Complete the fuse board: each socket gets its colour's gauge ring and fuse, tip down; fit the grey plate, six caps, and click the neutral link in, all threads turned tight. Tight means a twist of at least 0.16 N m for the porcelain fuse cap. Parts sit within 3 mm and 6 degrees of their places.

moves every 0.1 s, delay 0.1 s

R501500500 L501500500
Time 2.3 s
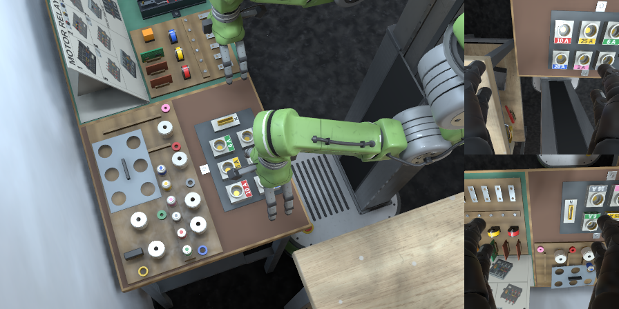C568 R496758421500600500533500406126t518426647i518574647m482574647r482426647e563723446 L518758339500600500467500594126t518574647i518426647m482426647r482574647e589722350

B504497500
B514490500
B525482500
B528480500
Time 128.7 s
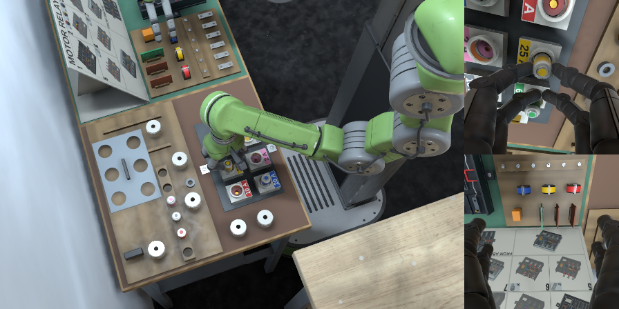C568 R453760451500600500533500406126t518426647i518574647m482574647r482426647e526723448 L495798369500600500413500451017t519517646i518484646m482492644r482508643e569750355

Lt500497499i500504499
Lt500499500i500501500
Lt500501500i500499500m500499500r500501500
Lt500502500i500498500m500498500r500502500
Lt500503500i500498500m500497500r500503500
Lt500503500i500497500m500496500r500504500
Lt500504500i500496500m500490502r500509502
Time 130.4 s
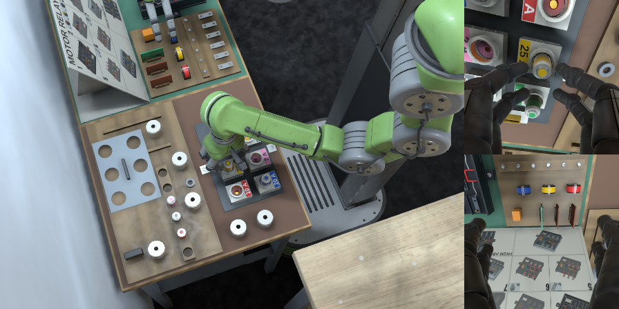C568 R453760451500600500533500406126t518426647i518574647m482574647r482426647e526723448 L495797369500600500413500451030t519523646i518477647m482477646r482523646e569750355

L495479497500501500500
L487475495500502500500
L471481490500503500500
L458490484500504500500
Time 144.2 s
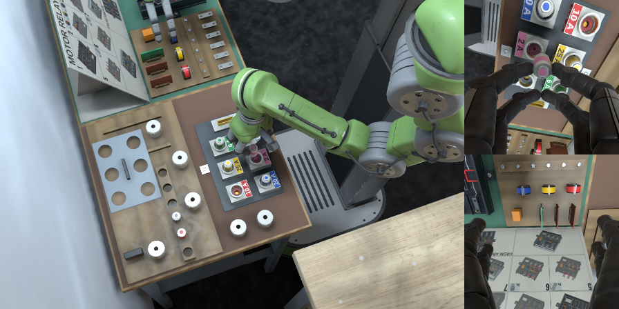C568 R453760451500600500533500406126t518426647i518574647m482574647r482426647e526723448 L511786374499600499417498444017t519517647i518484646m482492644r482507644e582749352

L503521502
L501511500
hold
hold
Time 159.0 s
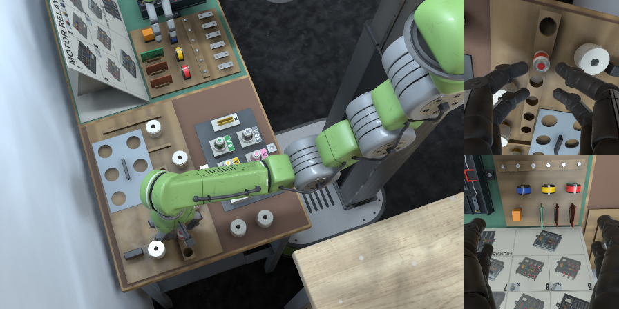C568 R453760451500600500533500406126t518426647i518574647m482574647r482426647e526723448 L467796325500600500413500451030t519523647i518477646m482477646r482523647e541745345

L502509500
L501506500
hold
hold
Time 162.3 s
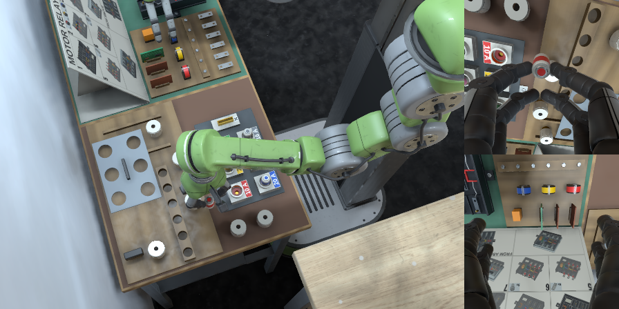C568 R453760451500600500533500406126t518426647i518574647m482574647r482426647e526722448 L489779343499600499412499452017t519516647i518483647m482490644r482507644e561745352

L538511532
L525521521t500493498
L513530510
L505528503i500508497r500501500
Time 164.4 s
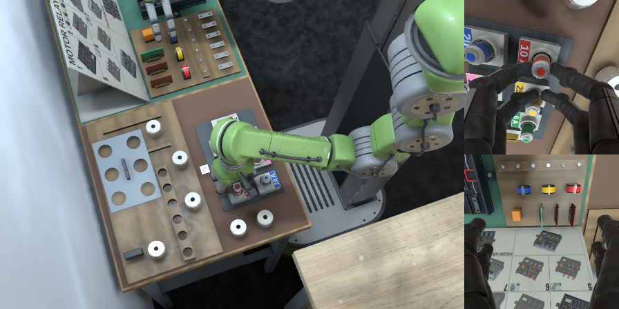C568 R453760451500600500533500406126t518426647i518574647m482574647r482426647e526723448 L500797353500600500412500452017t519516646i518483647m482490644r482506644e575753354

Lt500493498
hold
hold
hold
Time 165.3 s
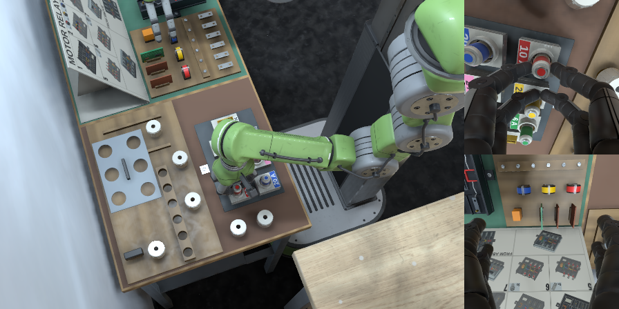C568 R453760451500600500533500406126t518426647i518574647m482574647r482426647e526723448 L500797353500600500413499451020t519517647i518481647m482490644r482507644e575753354

Lt500502500i500498500m500497500r500503500
Lt500506500i500494500m500493501r500508501
Li500495500m500491502r500512502
Li500498500m500491502r500512502
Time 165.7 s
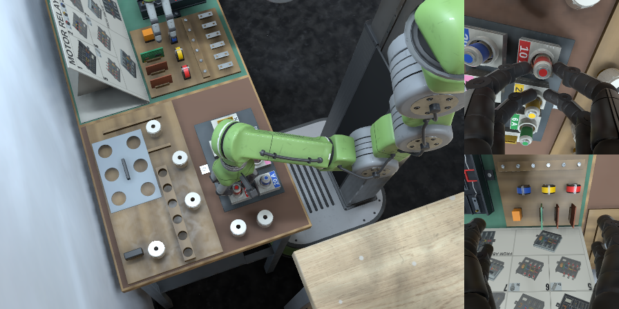C568 R453760451500600500533500406126t518426647i518574647m482574647r482426647e526723448 L500798353500600500413500451029t519522647i518477647m482484645r482514645e575753354

hold
Lr500505501
hold
Lm500499501
Lm500499500
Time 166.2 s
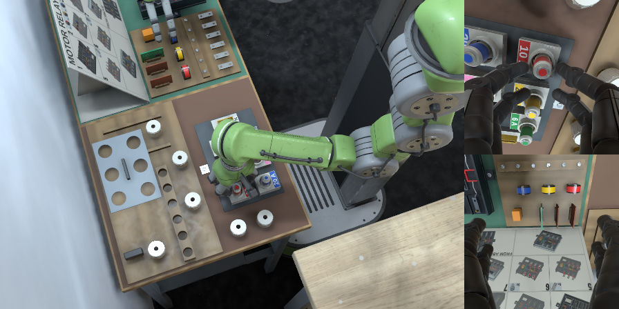C568 R453760451500600500533500406126t518426647i518574647m482574647r482426647e526723448 L500798353500600500413500451030t519524647i518477647m482478647r482523646e575753354

Lm500499500
L501498500t500496500i500504500m500503500r500498501
L501492500t500494499i500505499m500505500r500496500
L499484500500501500500r500495500
L488478502500502500500t500496499i500506499m500505499r500495499
L474476504500502500500t500499500i500501500m500501500r500498500
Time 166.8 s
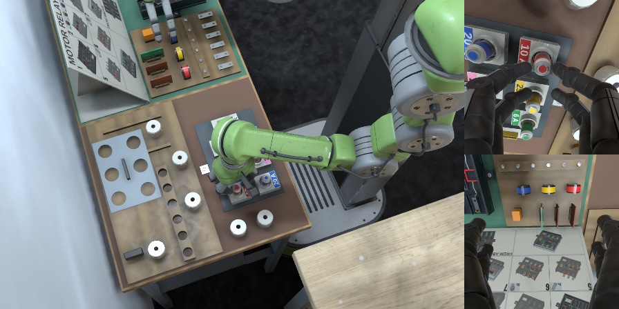C568 R453760451500600500533500406126t518426647i518574647m482574647r482426647e526723448 L499793353499600500412499452020t519518646i518482646m482482647r482519647e572752354

L457483507500503500500t500498499i500504499m500504499r500496499
L445492509500504500500t500500501i500499500m500499500r500500501
L440496510500504500500r500501500
L438498510500504500500t500501501i500498501
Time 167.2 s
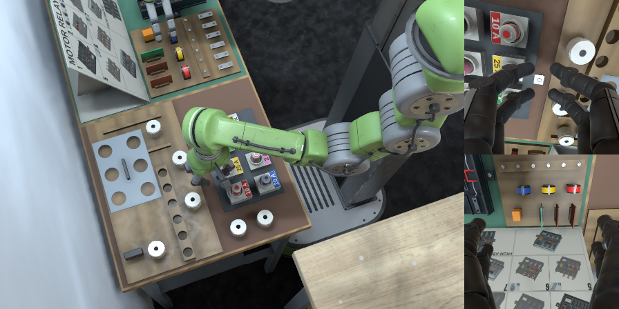C568 R453760451499600500533500406126t518426647i518574647m482574647r482426647e526723448 L479787356500600500410500456017t519517646i518484646m482484646r482516647e550747355

L439498510500504501500r500501500
L440498510500505502500
L439499510500505502500
L441502510501504502500
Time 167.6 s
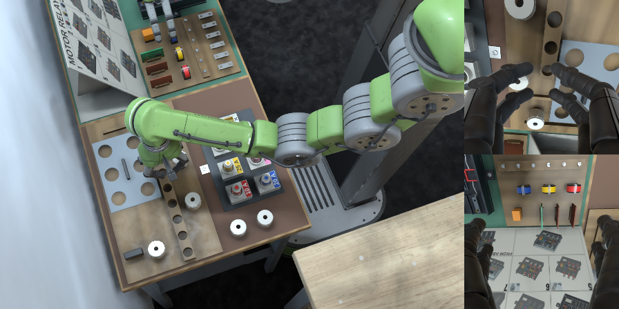C568 R453760451499600500533500406126t518426647i518574647m482574647r482426647e527723448 L453787361501600499407501462019t519517647i518482647m482482646r482518647e525737357

L448509509501503502500
L459516507500503502500
L477519504
L493518501
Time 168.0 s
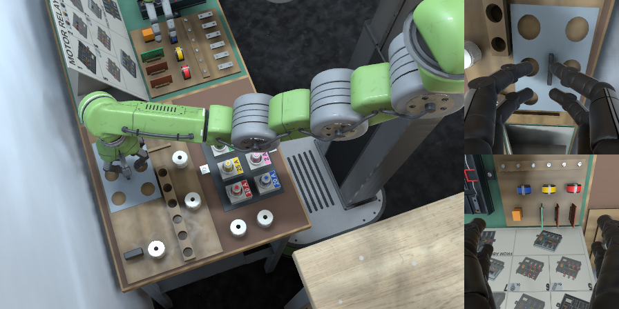C568 R453760451500600500533500406126t518426647i518574647m482574647r482426647e527723448 L432792364502600499406502467019t519517647i518482647m482482646r482518647e508721359

L502512499501500503500
hold
hold
L501500500
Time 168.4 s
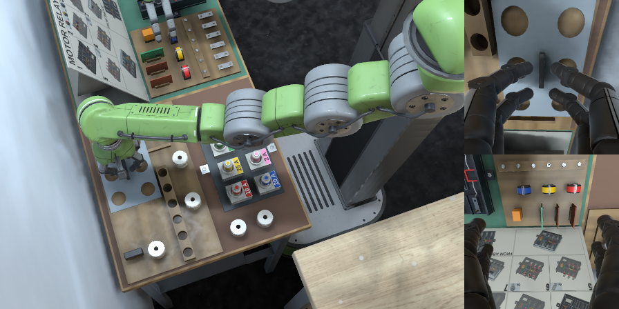C568 R453760451499600500533500406126t518426647i518574647m482574647r482426647e527723448 L432796364500600500406500467019t519517647i518482647m482482646r482518647e509722359

L501501500
L501505499502500500500
L501509498505500501500
L502512498506500502500
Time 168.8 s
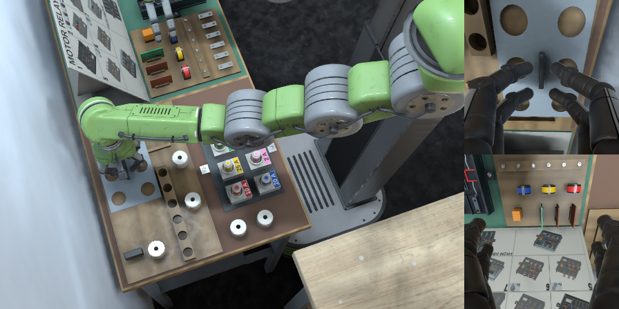C568 R453760451500600500533500406126t518426647i518574647m482574647r482426647e527723448 L432798364500600502406500467019t519517647i518482647m482482646r482518647e508722358

L503513498505500502500
L502510498503500501500
L501505499
hold
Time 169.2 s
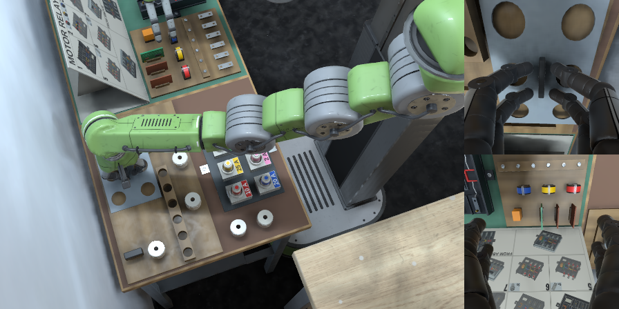C568 R453760451500600500533500406126t518426647i518574647m482574647r482426647e527723448 L432803364498600508406501467019t519517647i518482647m482482646r482518647e508722356

L501499500500501500500
hold
hold
hold
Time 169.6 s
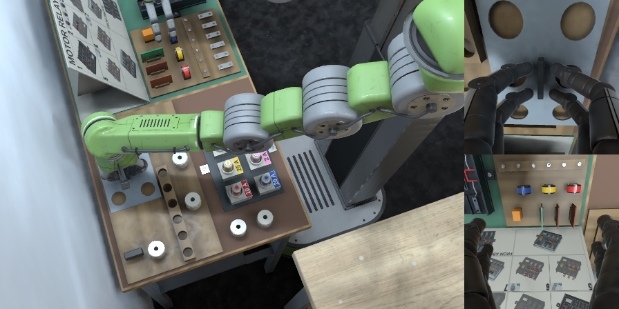C568 R453760451500600500533500406126t518426647i518574647m482574647r482426647e527723448 L431803364498600508405501468019t519517647i518482647m482482646r482518647e508722356

hold
L502499499
L503499499
hold
hold
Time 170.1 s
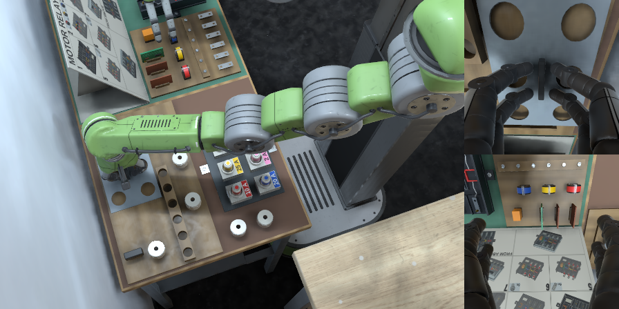C568 R453760451500600500533500406126t518426647i518574647m482574647r482426647e527723448 L432803364498600508405501468019t519517647i518482647m482482646r482518647e508723356

hold
Lt500494500i500505500m500504500r500495500
hold
Lt500494500i500505500r500495500
Lt500494500i500506500m500504501r500495500
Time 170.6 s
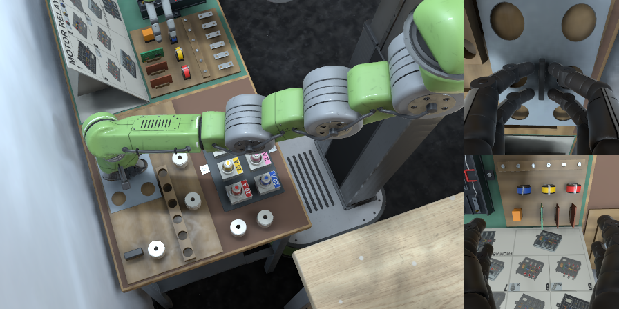C568 R453760451500600500533500406126t518426647i518574647m482574647r482426647e527723448 L432803364498600508405501468010t519512647i518486647m482485646r482514647e508723356

Lt500494500i500505500m500504501r500495500
Lt500496500i500506500m500505500r500495500
Lt500500499i500501499m500506499r500495500
Lt500492496i500511495m500510496r500491496
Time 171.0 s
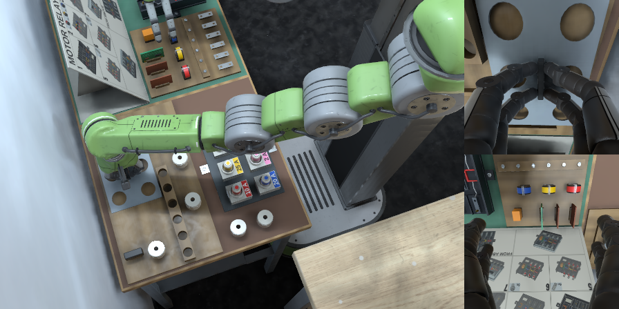C568 R453760451500600500533500406126t518426647i518574647m482574647r482426647e527723448 L432803364498600508405501468005t519509648i518488648m482489647r482510647e508722356

Lt500479489i500528485m500526486r500474486
Lt500469481i500541472m500539473r500461472
Lt500467478i500545466m500543467r500458467
hold
Lm500542468r500459468
hold
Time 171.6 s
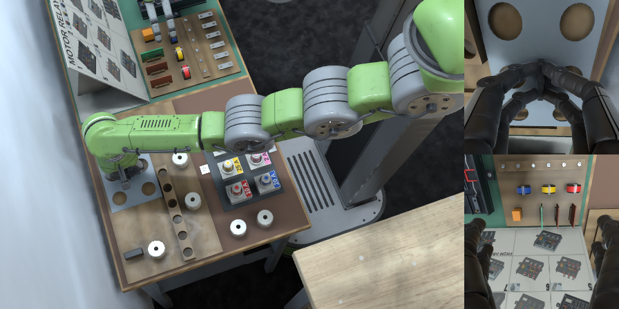C568 R453760451500600500533500406126t518426647i518574647m482574647r482426647e527723448 L432803364498600508405501468001t519507646i518490647m482490646r482507646e508723356

hold
L501490500499500500500
L501480500497500500500
L503467500495500499500
L508460501494500498500
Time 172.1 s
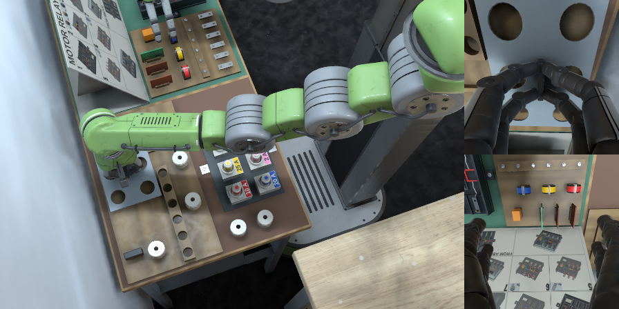C568 R453760451500600500533500406126t518426647i518574647m482574647r482426647e527723448 L432798364499600505405500468001t519507646i518490647m482490646r482507646e510724357

L525466502
L544480502498500499500
L559492502
L565497503
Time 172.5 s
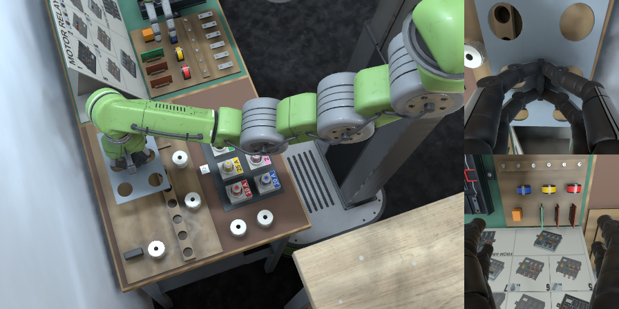C568 R453760451500600500533500406126t518426647i518574647m482574647r482426647e527722448 L444785364499600500405499468001t519507646i518490647m482490646r482507646e525736358

L567500503
L566501503
L566501503
L567502503
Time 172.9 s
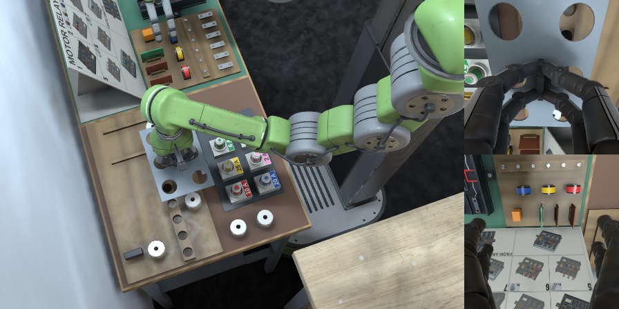C568 R453760451500600500533500406126t518426647i518574647m482574647r482426647e526722448 L472785366498600500405498468001t519507646i518490647m482490646r482507646e550747357

L566503503
L564506503500501498500
L552514502
L537522502
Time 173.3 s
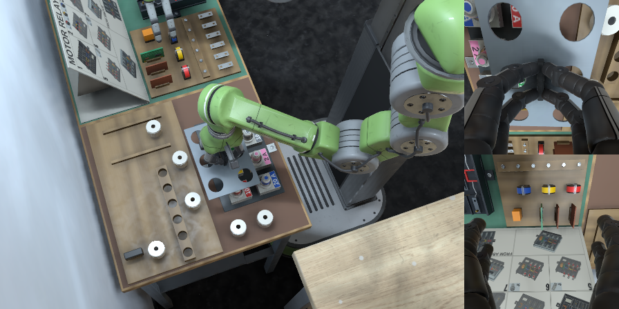C568 R453760451500600500533500406126t518426647i518574647m482574647r482426647e526723448 L499786367499600500405499469001t519507646i518490647m482490646r482507646e573750354

L519524501
L507521500
L501513500
hold
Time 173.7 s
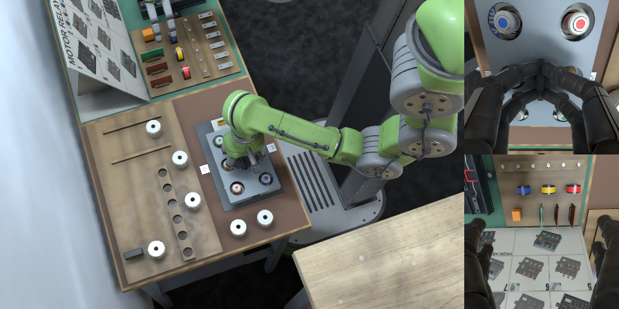C568 R453760451500600500533500406126t518426647i518574647m482574647r482426647e526723448 L506796367500600500405500469001t519507646i518490647m482490646r482507646e579753353

hold
hold
hold
L501500500
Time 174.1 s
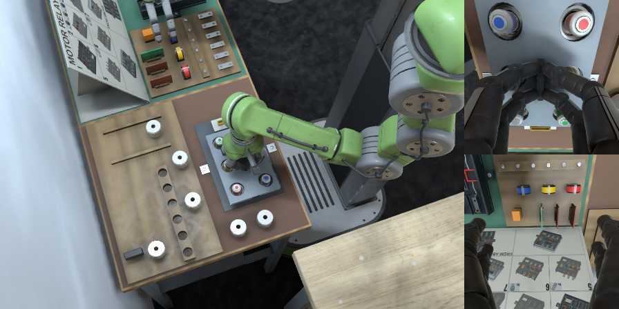C568 R453760451500600500533500406126t518426647i518574647m482574647r482426647e526723448 L506796367500600500405500469001t519507646i518490647m482490646r482507646e579753353

L501501500
L501502500
L501503500
L501504500
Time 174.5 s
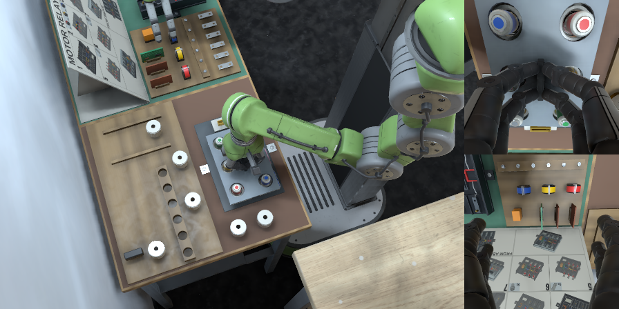C568 R453760451500600500533500406126t518426647i518574647m482574647r482426647e526723448 L506797367500600500405500469001t519507646i518490647m482490646r482507646e579753353

L502505500
L502505500
L501505500
L501505500
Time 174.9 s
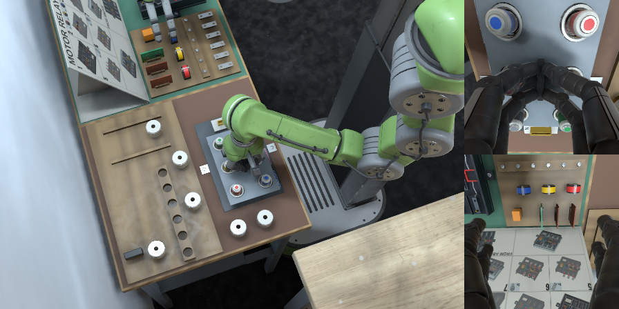C568 R453760451500600500533500406126t518426647i518574647m482574647r482426647e526723448 L506799367500600500405500469001t519507646i518490647m482490646r482507646e580753353

L501504500
hold
hold
L501499500
hold
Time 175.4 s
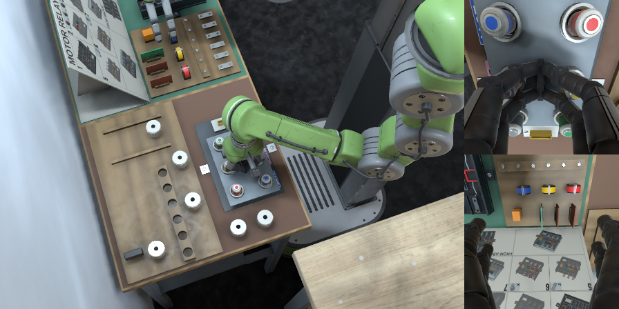C568 R453760451500600500533500406126t518426647i518574647m482574647r482426647e526723448 L506801367500600500405500469001t519507646i518490647m482490646r482507646e580753353

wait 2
L501500500t500477487i500534479m500532481r500469480
L501501500501500501500t500493497i500511496m500510496r500490496
Lt500501500i500499500m500499500r500501500
Lt500501500i500499500m500499500r500501500
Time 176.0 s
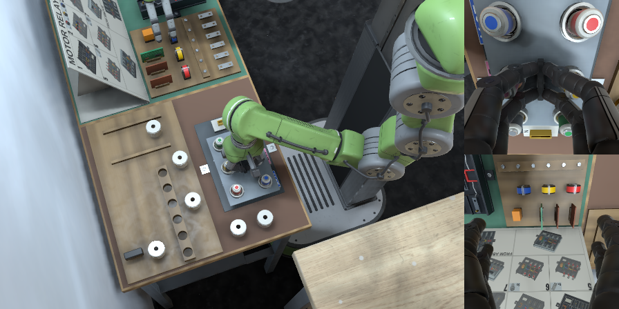C568 R453760451500600500533500406126t518426647i518574647m482574647r482426647e526723448 L506801367500600500405500469003t519508647i518489647m482489647r482509647e580753353

Lt500501500i500499500m500499500r500501500
Lt500502500i500498500m500498500r500501500
Lt500504499i500497499m500497499r500503499
Li500497499m500497499r500503499
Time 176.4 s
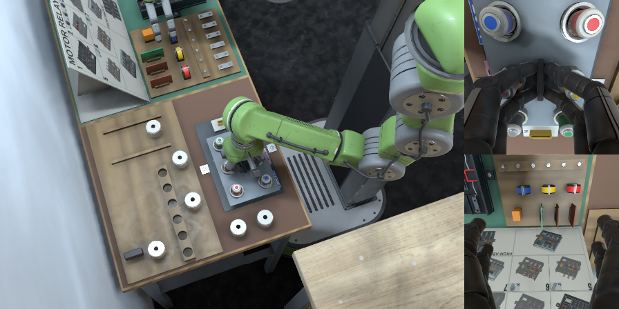C568 R453760451500600500533500406126t518426647i518574647m482574647r482426647e526723448 L506801367500600501405500469009t519511647i518486647m482487646r482511646e580753353

Lm500498500
Lt500501500i500500501m500500501
Lr500501501
Lt500501501i500501500m500501500r500501501
